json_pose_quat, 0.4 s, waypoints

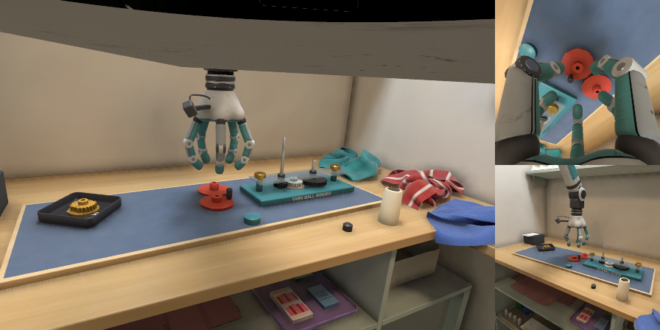R 620 187 111, 0 -1 -100, 100 6 0, 69, tips 0 -43 147, 41 -13 147, 25 35 146, -25 34 147, -41 -13 147. Camera -28 181 289, 96 -8 -27, -7 -100 5
{"arm": {"position": [0.620, 0.187, 0.111], "rotation": [0.003, 0.684, 0.729, -0.002], "gripper": 0.069, "thumb": [0.000, -0.043, 0.147], "index": [0.041, -0.013, 0.147], "middle": [0.025, 0.035, 0.146], "ring": [-0.025, 0.034, 0.147], "little": [-0.041, -0.013, 0.147]}}

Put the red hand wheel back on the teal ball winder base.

{"arm": {"position": [0.618, 0.189, 0.108], "rotation": [0.000, 0.673, 0.739, 0.000], "thumb": [0.000, -0.042, 0.147], "middle": [0.026, 0.034, 0.147], "ring": [-0.025, 0.035, 0.147]}}
